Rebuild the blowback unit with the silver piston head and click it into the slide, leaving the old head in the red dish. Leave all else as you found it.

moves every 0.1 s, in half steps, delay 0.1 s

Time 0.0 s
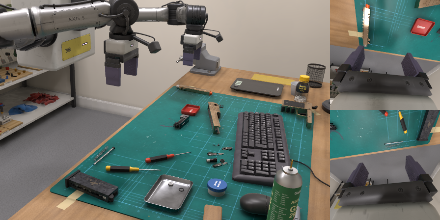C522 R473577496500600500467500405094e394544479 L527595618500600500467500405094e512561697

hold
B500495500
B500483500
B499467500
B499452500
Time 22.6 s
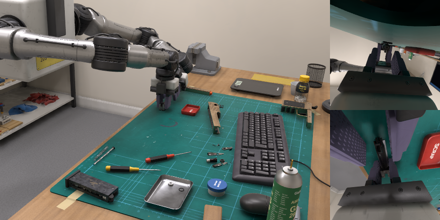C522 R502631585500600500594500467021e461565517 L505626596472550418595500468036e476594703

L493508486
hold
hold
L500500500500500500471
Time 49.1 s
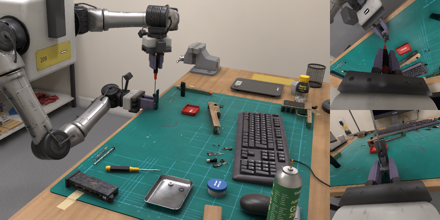C522 R494628584595500468468500405021e409649531 L493593584500600500586500551014e499562664

L497510500500380500500
L499510499500378500500
L499510499500378500500
L499510499500380500500e500494500
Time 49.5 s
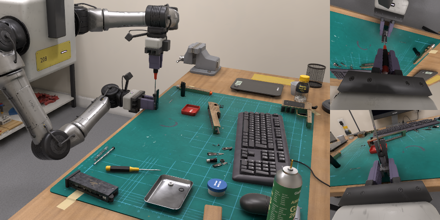C522 R494628584595500468468500405021e409649531 L492593584501600500520500598014e499561664

L499510499500380500500e500494503
L499510499499380501500e499490504
L500510500499380501500e499496504
L500510500499378501500e499498504
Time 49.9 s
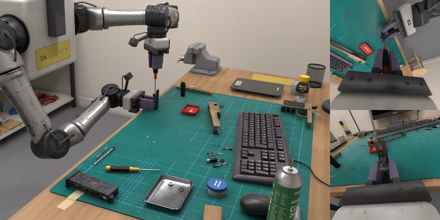C522 R494628584595500468468500405021e408648531 L492593584501600501441500580014e499559664

L499510499499378499500
L499510499499380499500
L500510500500380500500
L501510499499378501500
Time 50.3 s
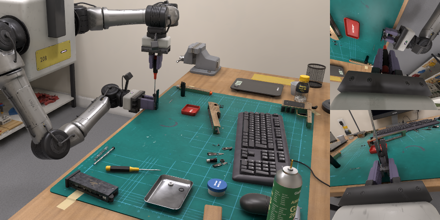C522 R494628584595500468468500405021e408649531 L492593584501600501400500510014e499557664

L501510499499378499500e499490501
L500510500499380499500
L500510500499380499500
L500510500499380499500
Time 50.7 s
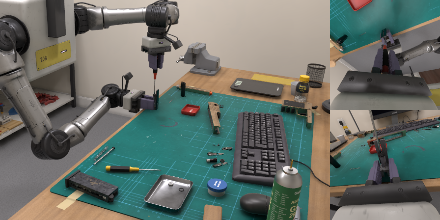C522 R494628584595500468468500405021e408649531 L492593584500600501426500432014e499555664

L500510500499378499500
L501510501499378499500e498490506
L501510501500378500500
L501510501500380500500
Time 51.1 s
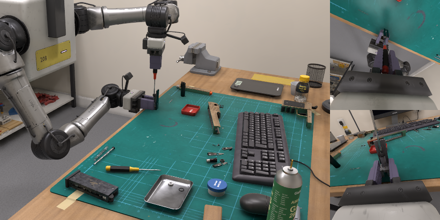C522 R494628584595500468468500405021e409649531 L492593584500600500501500400014e499554665

L500510500501380499500
L499508501501386499500
L500500503500426500500
L500494503500470500500
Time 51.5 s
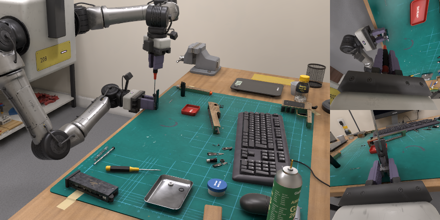C522 R494628584595500468468500405021e409649531 L492593584500600500574500433014e499552665

L499492501
hold
hold
hold
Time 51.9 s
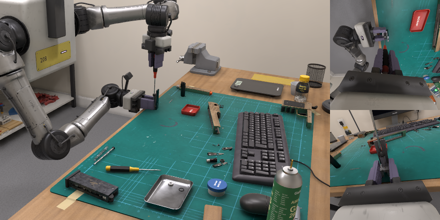C522 R494628584595500468468500405021e409649531 L492592584500600500582500443014e498551665

L501500499500546500500e501502499
R500500500 L501500499500592500500
L501500499500616500500
L500500500500618500500e500506500
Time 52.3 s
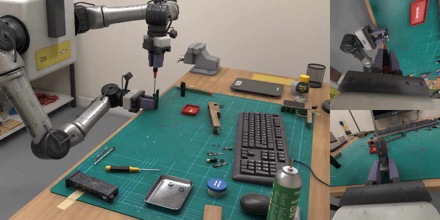C522 R494628584595500468468501405021e409649531 L492592584500600500561500421014e499552665

L500500500500618500500
L500500500500618500500
L500500500501618501500
L500500500500618500500
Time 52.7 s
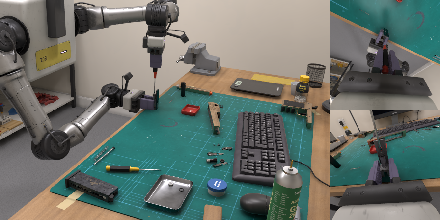C522 R494628584595500468468500405021e409649531 L492592584500600500483500402014e499554665

L500500500500618500500e501510499
L500502500500618500500
L499500499500618500500
L499500499500618500500e501508499
